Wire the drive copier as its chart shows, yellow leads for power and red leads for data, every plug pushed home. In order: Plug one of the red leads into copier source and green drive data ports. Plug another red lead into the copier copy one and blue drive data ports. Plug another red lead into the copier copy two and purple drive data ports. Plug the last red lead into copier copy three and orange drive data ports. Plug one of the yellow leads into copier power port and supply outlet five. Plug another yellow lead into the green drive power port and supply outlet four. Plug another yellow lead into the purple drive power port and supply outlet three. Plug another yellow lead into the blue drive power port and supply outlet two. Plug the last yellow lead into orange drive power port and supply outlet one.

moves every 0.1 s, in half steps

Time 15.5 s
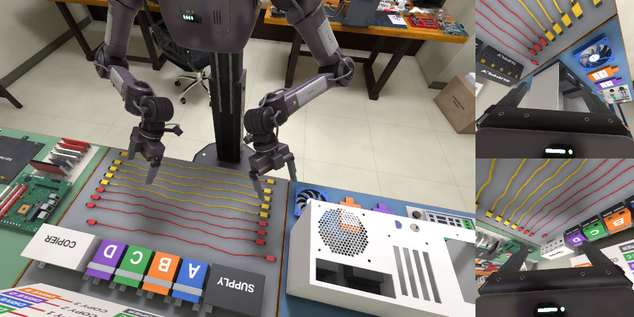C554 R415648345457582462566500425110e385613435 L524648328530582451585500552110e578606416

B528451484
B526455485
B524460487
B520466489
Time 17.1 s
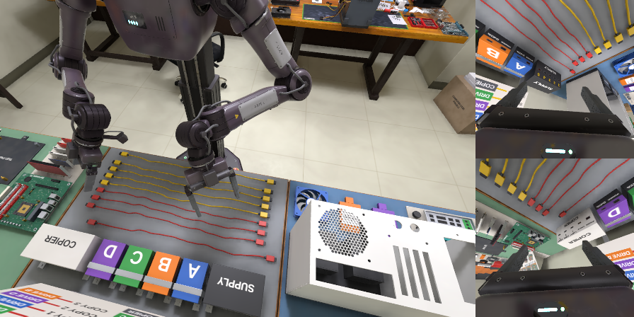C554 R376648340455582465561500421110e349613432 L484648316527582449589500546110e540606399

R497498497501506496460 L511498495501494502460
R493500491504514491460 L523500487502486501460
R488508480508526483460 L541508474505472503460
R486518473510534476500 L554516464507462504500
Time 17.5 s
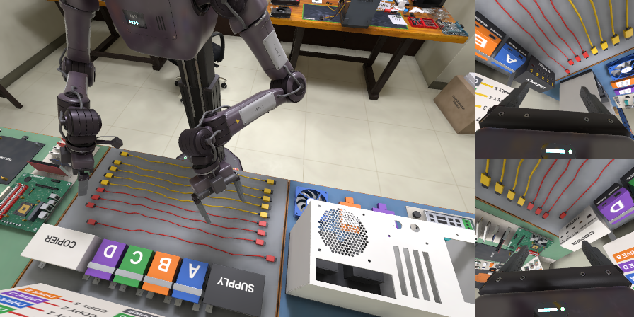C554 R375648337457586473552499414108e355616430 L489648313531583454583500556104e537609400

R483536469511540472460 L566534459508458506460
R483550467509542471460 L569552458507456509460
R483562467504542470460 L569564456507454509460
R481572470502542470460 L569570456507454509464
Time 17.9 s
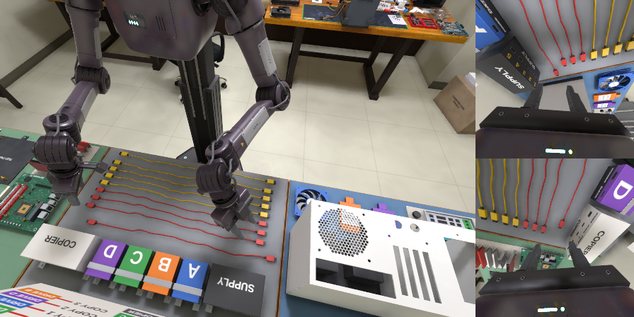C554 R371661329475596492518497402049e369619423 L506662302539588474556499583040e525615397

R481576468498540469469 L569572456502454508500
R480574466496540470500 L569574458502454508500
R484574471495536474500 L562572462502460508500
R487570477494530479500 L549570468500468508500
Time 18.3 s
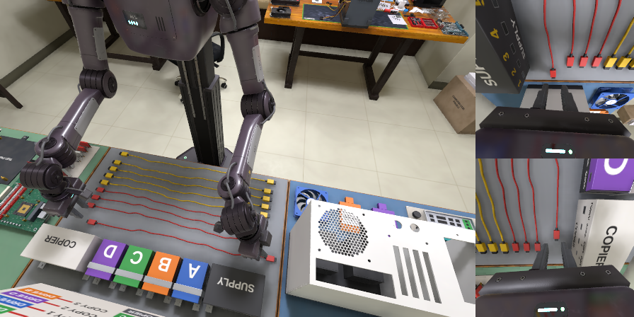C554 R368676323492600496491495401025e378617416 L519677293540591489529499596025e513616387

R490558486494520487500 L530556481499478504500
R492542494494510493500 L514540492499490502500
R494524500 L506522498
R497510503 L501510502
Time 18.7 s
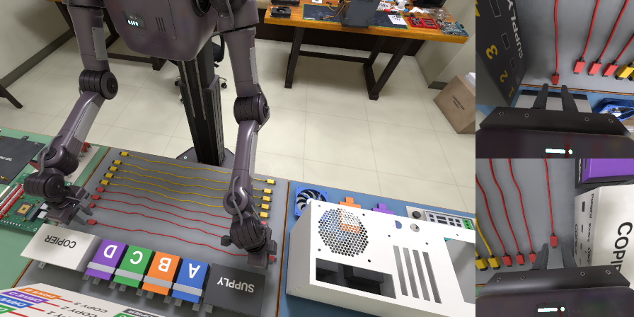C554 R367687320499600493481493402025e380616413 L523687290538592493519500598025e507615382

hold
hold
hold
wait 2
L497494503
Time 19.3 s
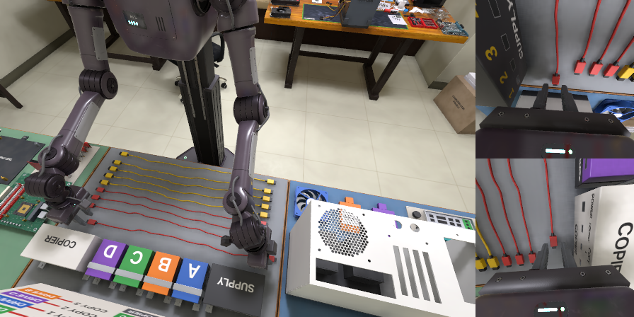C554 R366687320499600493481493402025e380616413 L523687290538592492519500598025e507615382

hold
hold
R501512502 L501508504
R503524503500498500500 L502520506500502500500
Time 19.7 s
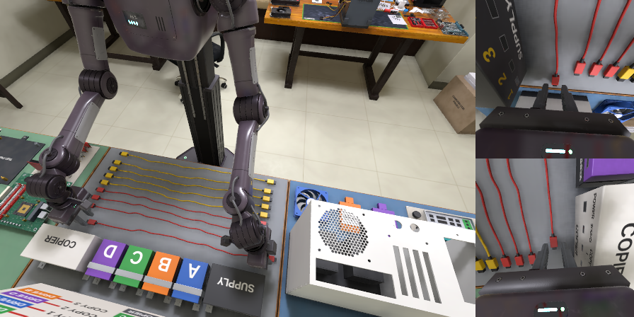C554 R367689321499600493481493402025e380616413 L523689290538592492520500598025e507615382

R503528503 L501528504
R501526502500498500500 L501526504499502498500
R499520502 L501518502
R499512502500500500475 L499512504500500500475
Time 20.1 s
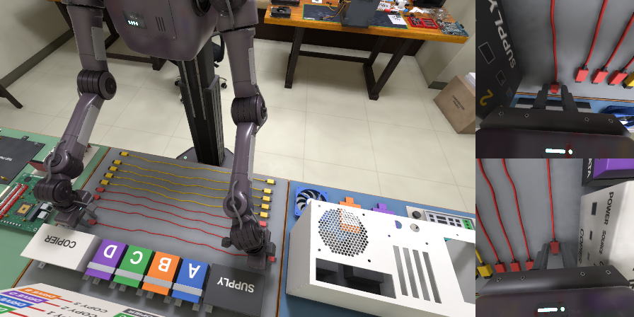C554 R367695320499600493483493402025e379615411 L523694290538592492521500598025e505615380

R499506502 L499504502
hold
hold
hold
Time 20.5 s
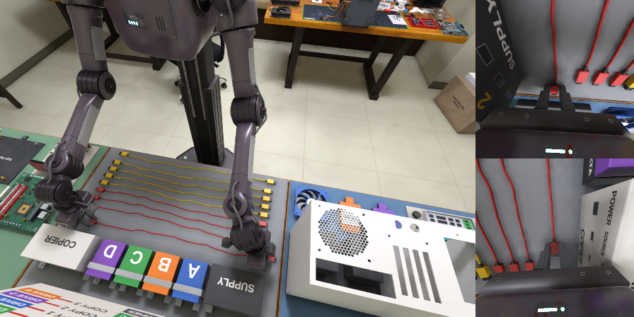C554 R367695320499600493482493402016e379615411 L523695290538592492521500598017e505615380

hold
hold
hold
R501478504500498500500 L495478505500502500500
R501456504500496500500 L489456505500506500500
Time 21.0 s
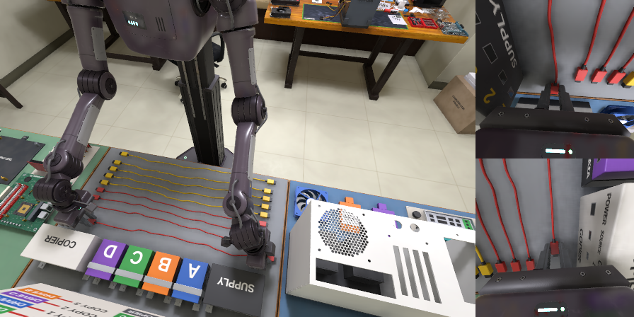C554 R367692320499600493483493402016e380615412 L523692290538592492522500598016e505615381

R503432503500486500500 L465432510500516500500
R502420501500472500500 L436420516500528500500
R505440503500460500500 L406440522500540500500
R507470502500452500500 L384470524500548500500
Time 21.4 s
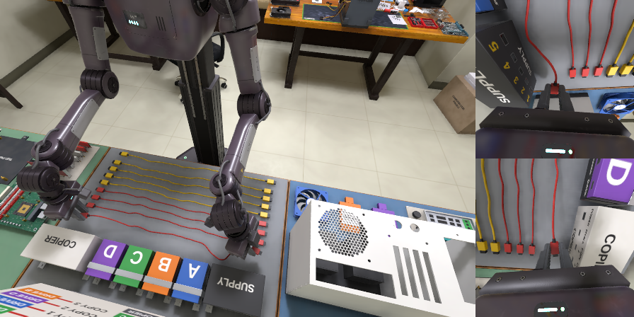C554 R368679321500600493507493401016e380617414 L507678294535592482545500589016e510618389

R510488499500448500500 L376490524500552500500
R510496497499448498500 L376496524500554500500
R508500500501448498500 L376498524500554500500
R509498502500448500500e489490482 L376498526500554500500
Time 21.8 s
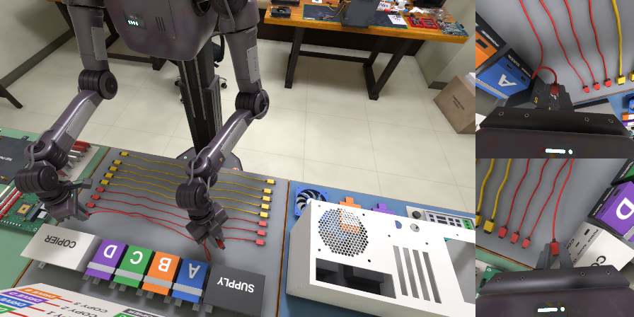C554 R371678320503600494546493411016e380616413 L479678299525592470577500564016e509620394

R511498501500448500500 L376498524500554500500
R509498502500448500500 L376498526500552500500e482502495
R511498501500450500500 L378498523501552502500e477502492
R511500501500450500500 L380500523501554502500
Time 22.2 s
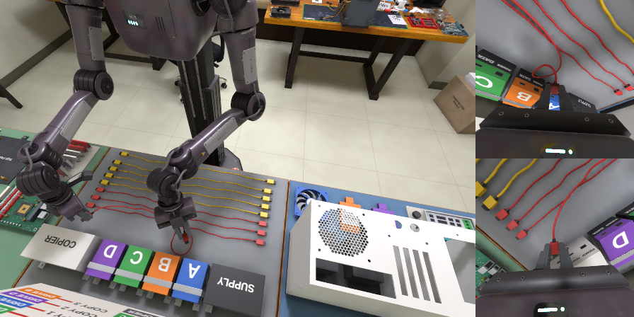C554 R373678320505600495577493436016e378614411 L452678304511592463596500528016e506620394

R510500499500450500500 L382500524501552502500
R509504502500454500500 L390502522500548500500
R506510498500460500500 L403510516500542500500
R504516493500466500500 L418514510501534502500
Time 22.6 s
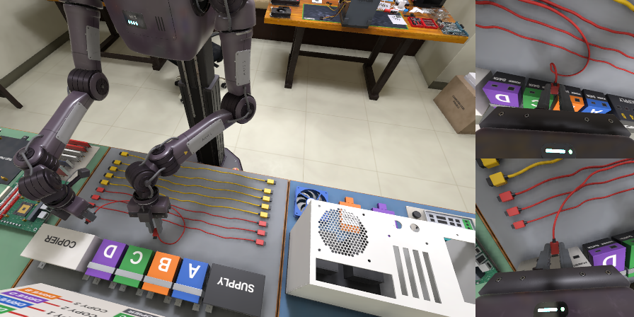C554 R374680319506600497592493462016e376612407 L431679308500592461600499497016e498620391

R503518489500472500500 L434516502501528502500
R502516483500480500500 L450516493500522500500
R500512484500488500500 L466512489500514500500
R498506486500492500500 L481506491
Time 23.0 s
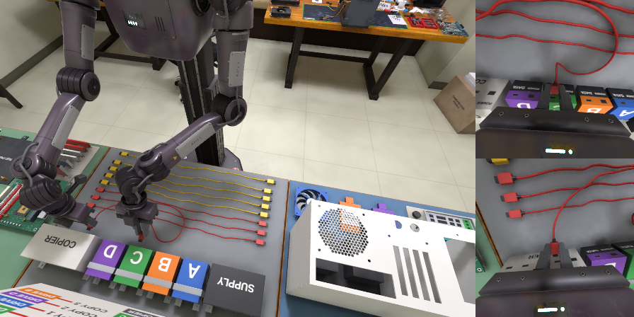C554 R374684315506600499597493478016e373607401 L419683306493592462598499480016e490619388

R500500492 L492500494499502502500
R501496498 L499498496
R501496502
L500498500500500500500
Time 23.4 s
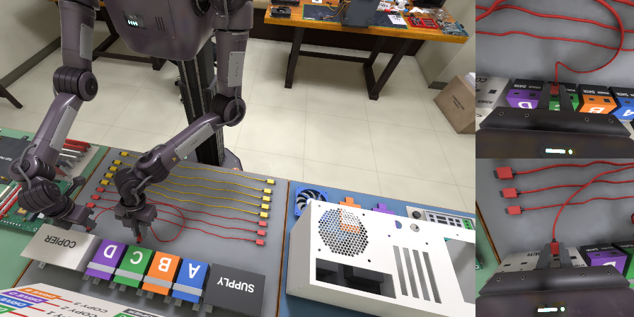C554 R374684314506600499598493479016e373606399 L418683305492592462598500479016e489619387

hold
hold
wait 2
R503496503 L503498503
L505498503
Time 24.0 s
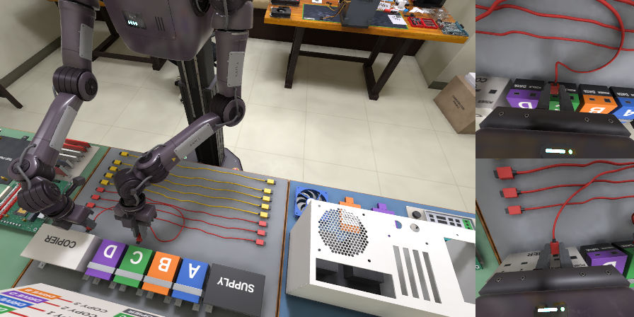C554 R374684314506600499598493479016e373606399 L418683305492592462598500479016e489619387

hold
R503498503
hold
hold
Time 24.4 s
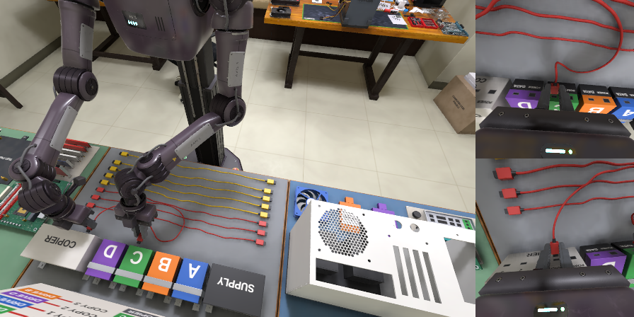C554 R374684314506600499598493479016e373606399 L418683305492592462598500479016e489619387

L500500500
R502498499 L501500496
R503498495 L500498494
hold
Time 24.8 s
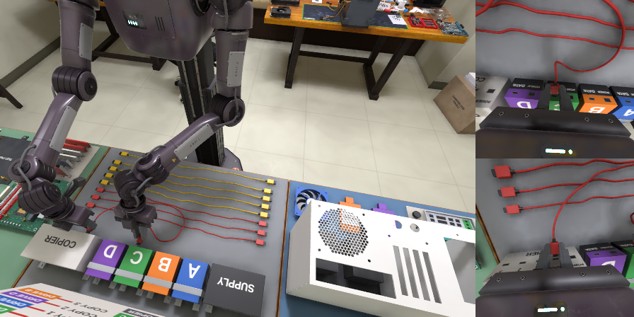C554 R375684313506600499598493479016e373605398 L418683304492592462598500479016e489619386

R502496499
R501496502
hold
L502498499
R500498500 L500498494
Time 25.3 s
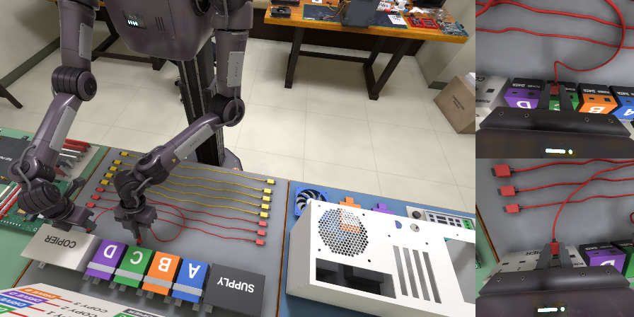C554 R375684313506600499598493479016e373604398 L418683304492592462598500479016e489619386

R499498496 L497498490
R500496494 L498498494
R500496492 L499498496
R499496488 L500498492
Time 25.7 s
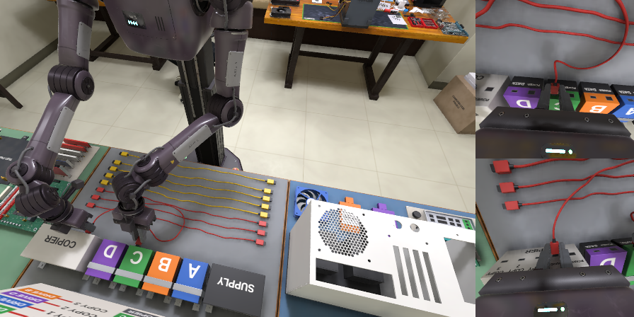C554 R374684311506600499598494479016e373602396 L418683302492592462598500479016e487618385

R498496484 L498498486
R496496478 L497498480
R496496478 L496498476
R497496480
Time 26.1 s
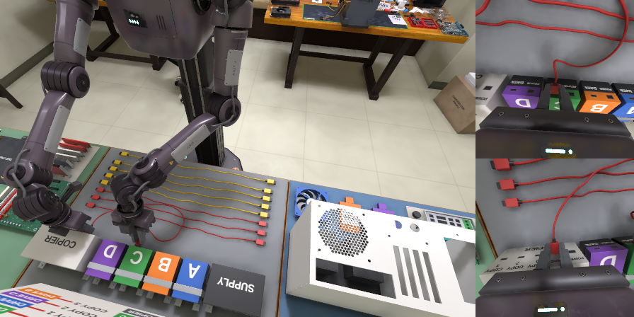C554 R374684310507600500598494479016e373597391 L418683301492593463598500479016e485617384

hold
hold
R501496496 L499498496
R502498501494500500510 L501498502498500501510
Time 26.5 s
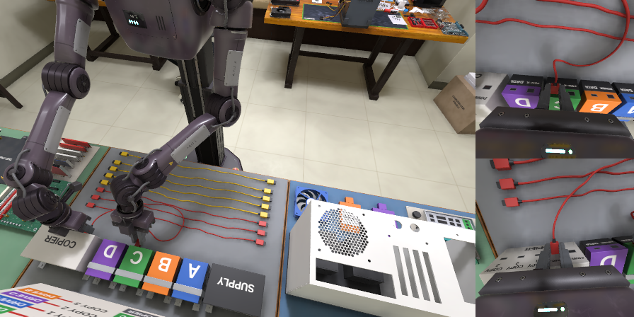C554 R374684310506600500598494479016e373598392 L418683301492592463598500479016e485617384

R503496503496500499505 L501498504498500501505
hold
hold
hold
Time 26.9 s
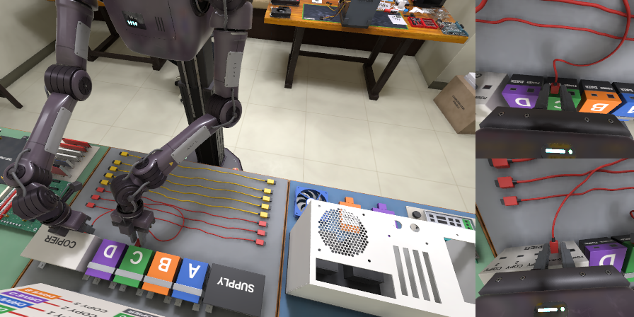C554 R374684309507600499598493480021e373601394 L418683300492592462598500479021e486618384

R502498506
L501496504
R501488504 L501488504
R501474504500502500500 L505478503500498500500
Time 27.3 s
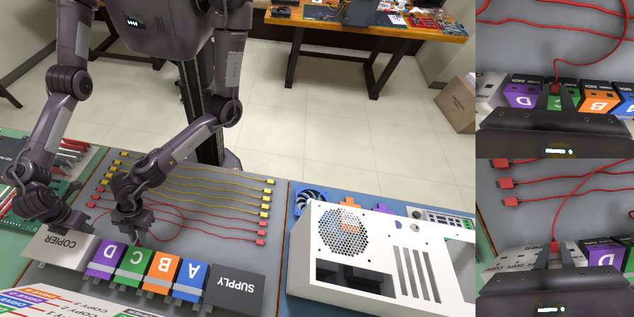C554 R374682309507600498598493479021e373601395 L418682301492592462598500479021e487618384

R498462509498510501500 L523466502500490500500
R495456518497522503504 L548460501500478500504
R489466528493538504500 L584468504500462500500
R486482533491552507500 L611484505500450500500
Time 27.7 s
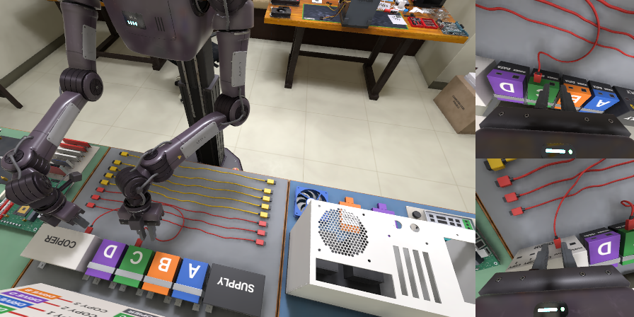C554 R372675313504600493591494459025e374609403 L431675301500592461600500501025e493619387

R483494538494558508500 L626494505500444500500
R481498536494560508500 L628498506500440500500
R481500536492560508500 L630500506499440498500
R481500536494560510500 L628500504499440498500
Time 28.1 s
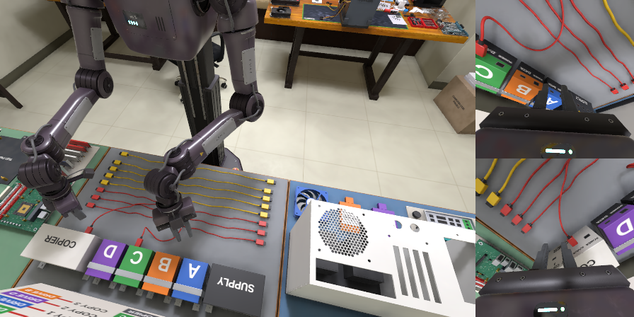C554 R368674320494599489568496427025e375617416 L456675302515592464592500539025e505620392

R481500538497560511500 L630500504500440500500
R481500536497558511500 L628500506500442500500
R481504536497558511500 L630504506499440498500
R481510536499560513500 L628510506499440498500
